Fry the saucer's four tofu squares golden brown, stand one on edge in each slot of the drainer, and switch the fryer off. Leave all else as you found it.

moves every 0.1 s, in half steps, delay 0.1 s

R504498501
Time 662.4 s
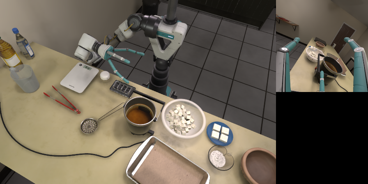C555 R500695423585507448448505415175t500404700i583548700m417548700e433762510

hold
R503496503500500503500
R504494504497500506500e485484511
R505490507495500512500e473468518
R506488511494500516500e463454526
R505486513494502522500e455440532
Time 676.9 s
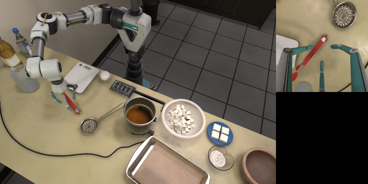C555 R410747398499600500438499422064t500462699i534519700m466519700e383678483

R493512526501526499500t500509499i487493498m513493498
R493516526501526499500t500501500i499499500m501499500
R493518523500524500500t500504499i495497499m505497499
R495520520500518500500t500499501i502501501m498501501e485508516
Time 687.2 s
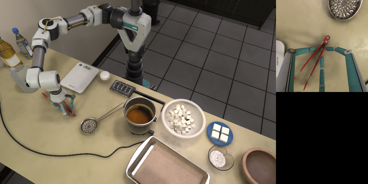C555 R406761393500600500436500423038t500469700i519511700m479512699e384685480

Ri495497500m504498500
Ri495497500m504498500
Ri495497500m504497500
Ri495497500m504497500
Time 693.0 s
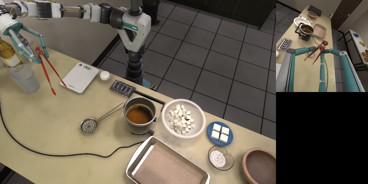C555 R406657393562559448436500423016t500469699i505504698m496504699e376668500

B489528509
B486535511
B483541513
B480547515
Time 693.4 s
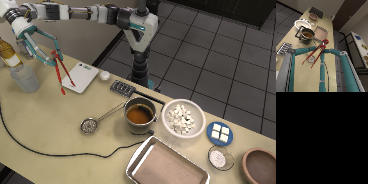C555 R428656388564559450439500421016t500469699i505504698m496504699e394667494

B478552517
B476556519
B474559520
B473562521
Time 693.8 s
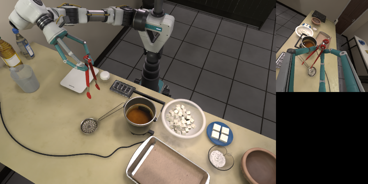C555 R463656383566559454443500418016t500469699i505504698m496504699e423668487

B473563521
B472564521
B472563521
B473562521
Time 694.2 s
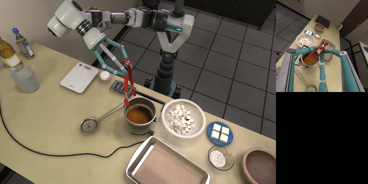C555 R503656380569559458449500414016t500469699i505504698m496504699e456668481

B475560520
B476556518
B478551517
B480546516
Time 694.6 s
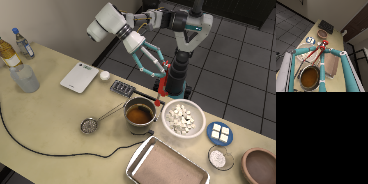C555 R539656379571559462454500411016t500469699i505504698m496504699e485668478

B483541514
B486534511
B489527508
B492519506
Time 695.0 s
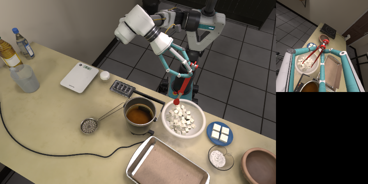C555 R561656379573559465457500410016t500469699i505504698m496504699e504668476

B495511504
hold
hold
R500500503500502500500
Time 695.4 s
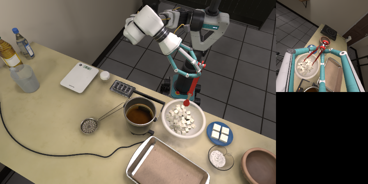C555 R565656380573559465457500410016t500469699i505504698m496504699e507668476

R507500501500506500500t500510498i491494496m510492495
R520500499500514500500t500511497i490494495m511492494
R528502496500520500500t500512497i489493495m512491494
R532506494500528500500
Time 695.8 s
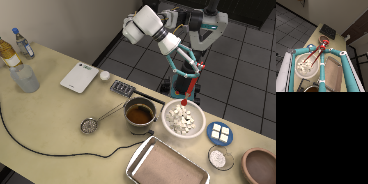C555 R566657379570559459450500414014t500471699i505503698m496503699e505669478

R534510493500534500500t500510498
R536512493500540500500
R538514491500542500500
R541514491500544500500
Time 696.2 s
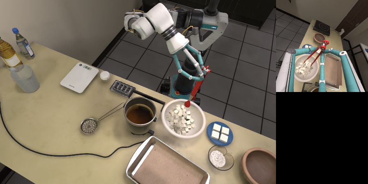C555 R571660376560559446433500426013t500471699i505503698m496503699e502668483

R542514489499544501500
R542514489499544501500
R543512488499544499500
R543514488499544499500e518454510
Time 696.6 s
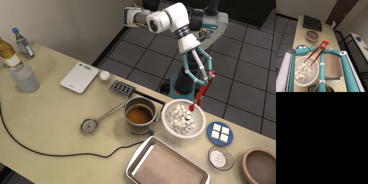C555 R576663373544559432416500446013t500471699i505503698m496503699e502663486

R542514487500544500500e526450504
R542514487500544500500e535448497
R542514487500544500500e546444491
R543514485500546500500e555444487
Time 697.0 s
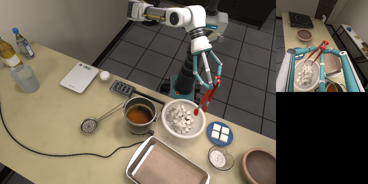C555 R582666369525559423405500469013t500471699i505503698m496503699e508654486

R543512485500546500500e563444481
R543512485500546500500e572446477
R543514485500546500500
R542514484500546500500
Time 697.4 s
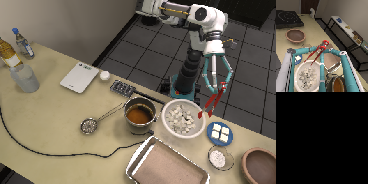C555 R587669366503559420400500496013t500471699i505503698m496503699e521643482

R543514482499544499500
R543512482497544500500
R543514482499544501500
R543518482499540501500
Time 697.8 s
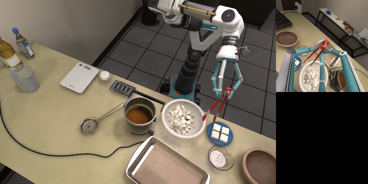C555 R593672362479559422403500526013t500471699i505503698m496503699e538637476

R542526484499536501500
R540540482500530500500
R537550483500522500500
R536562481500514500500
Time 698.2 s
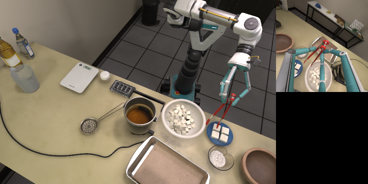C555 R599678359467559426409500541013t500471699i505503698m496503699e554637470

R535570483497508500500
R533574484
R532572486
R529564489
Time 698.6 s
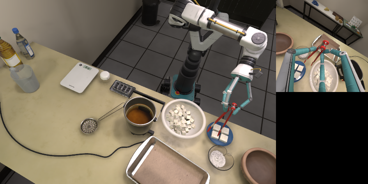C555 R604691356464558427410500544013t500471699i505503698m496503699e560641464

R524552492
R517538494e516516485
R511524497
R508512500
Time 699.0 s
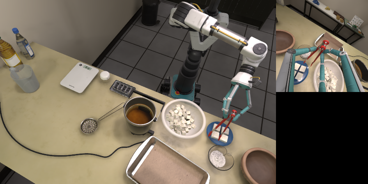C555 R607699354464558427410500544013t500471699i505503698m496503699e563644462

hold
hold
hold
hold
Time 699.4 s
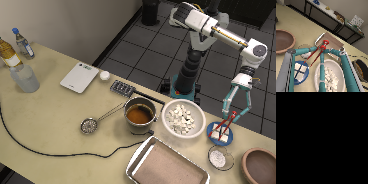C555 R607700354464558427410500544013t500471699i505503698m496503699e563644461

hold
R503496503
R506496503
hold
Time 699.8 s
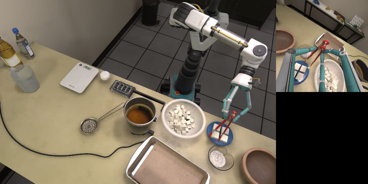C555 R607700354464558427410500544013t500471699i505503698m496503699e563644461

hold
hold
hold
R503500503500498500500
R503506500
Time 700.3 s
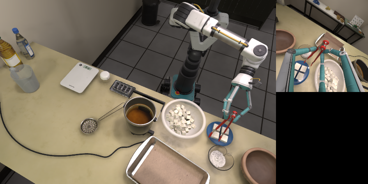C555 R607700354465558427410500544013t500471699i505503698m496503699e563644461

R504512498503496500500
R504520496503494500500
R506524497501492499500
R507524501500490500500
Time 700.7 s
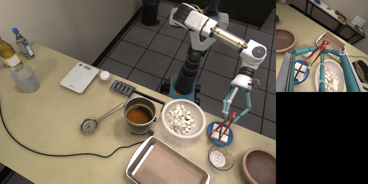C555 R608702353467560427409500541013t500471699i505503698m496503699e562646460

R507520507500492500500
R509516511500494500500
R509510514
R508504515
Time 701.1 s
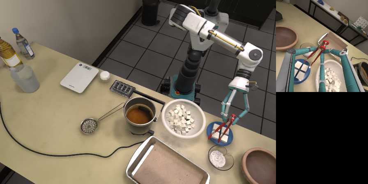C555 R609706354470560425407500537013t500471699i505503698m496503699e560646460

R508500515
R508498512
hold
hold
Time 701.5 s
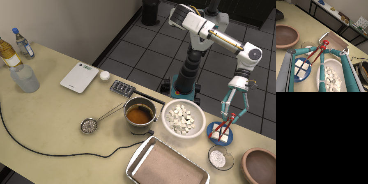C555 R610707356470560425407500537013t500471699i505503698m496503699e560646461

hold
Rt500512497i487493494m514491493
Rt500516496i483490492m519488491
Ri482489492m520488490
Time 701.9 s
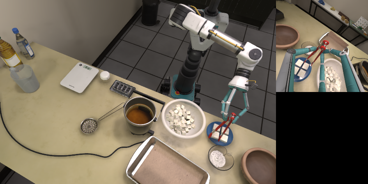C555 R610707356470560425407500537013t500472698i505503698m496503699e560646461

Rt500515496m520488490
R503496503t500515496
R503492503
R503484503i482490491
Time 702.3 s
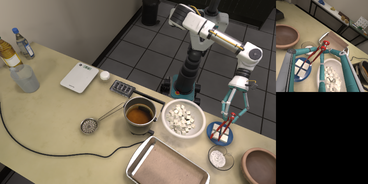C555 R610707356470560425407500537011t500473698i504502698m496503699e560646461

R503476503
R503464503
R503454503
R503444503
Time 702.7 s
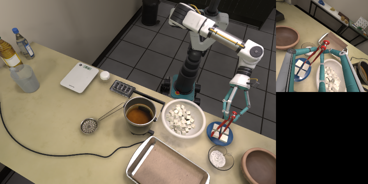C555 R610702356470560425407500537011t500473698i504502698m496503698e560644462

R503440503
R501442501
R503450503
R503462503
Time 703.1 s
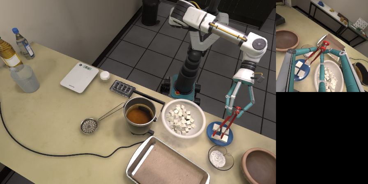C555 R610693356470560425407500537011t500473698i504502698m496503698e560642464

R503474503
hold
hold
R503496503
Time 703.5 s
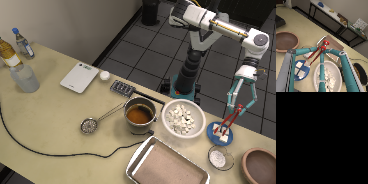C555 R610690356470560426407500537011t500473698i504502698m496503699e560641464

hold
hold
hold
R500488503500498500500
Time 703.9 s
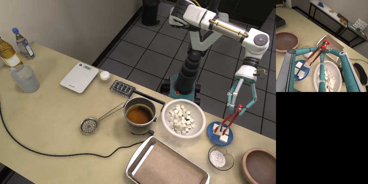C555 R610690356470560425407500537011t500473698i504502698m496503698e560641464

R496478502
R487458502500496500500
R479442505501492499500
R464426507503488500500
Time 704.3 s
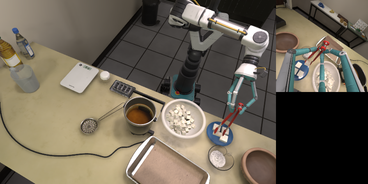C555 R608684356472560425406500535011t500473698i504502698m496503699e558640466

R447418511503486500500
R427418515503484500500e424486536
R413424518501482499500
R398434523500480500500
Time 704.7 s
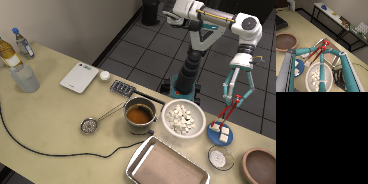C555 R597671358480561424403500526011t500473698i504502698m496503699e545637472

R385446528500478500500
R377454529500476500500
R374456529500476500500
R374458532500478500500
